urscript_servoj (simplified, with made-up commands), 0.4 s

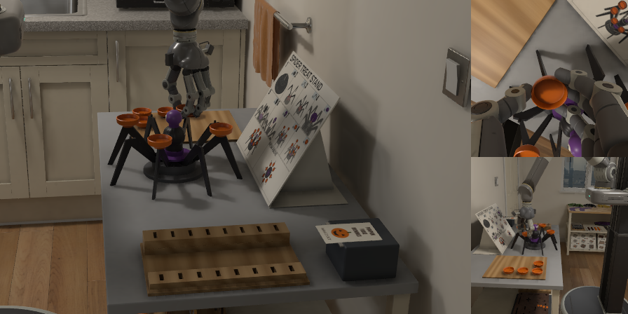R joints -37 52 -27 108 32 33 29, 564 120 137, 3 -4 -100, 57 -82 5, 50, tips 0 -37 175, 30 16 177, 0 36 178, -30 19 178. Torso joints 919. Base. Camera 263 -1825 781, 20 91 -37, 98 -21 3
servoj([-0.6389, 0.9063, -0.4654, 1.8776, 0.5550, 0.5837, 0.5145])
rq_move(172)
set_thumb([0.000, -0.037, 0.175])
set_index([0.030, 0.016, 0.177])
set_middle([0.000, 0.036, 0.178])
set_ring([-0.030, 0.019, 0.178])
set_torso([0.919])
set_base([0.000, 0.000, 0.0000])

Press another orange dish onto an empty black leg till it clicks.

servoj([-0.6474, 0.8893, -0.4760, 1.8856, 0.5415, 0.5969, 0.5175])
rq_move(134)
set_thumb([0.000, -0.053, 0.175])
set_index([0.030, 0.034, 0.178])
set_middle([0.000, 0.049, 0.178])
set_ring([-0.030, 0.038, 0.178])
set_base([0.000, 0.000, -0.0001])
